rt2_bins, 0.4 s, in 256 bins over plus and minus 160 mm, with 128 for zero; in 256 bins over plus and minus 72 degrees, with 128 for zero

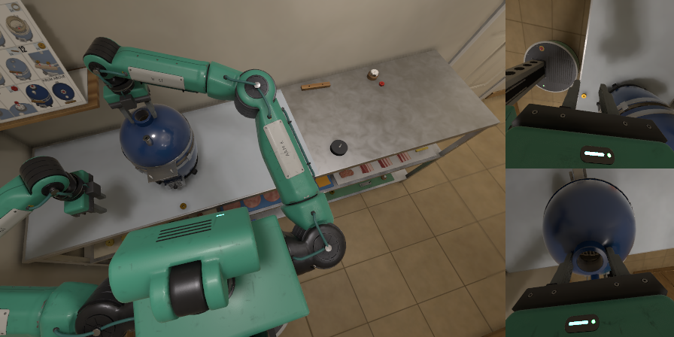R 592 131 327, -7 0 -100, 0 -100 0, 60. L 371 310 251, 0 0 -100, 100 1 0, 35. Base. Camera 45 -76 940, 40 -11 -91, -29 -96 -1

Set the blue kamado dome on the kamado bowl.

0 128 128 120 128 128 128 140 128 128 128 128 128 128 173 128 128 128
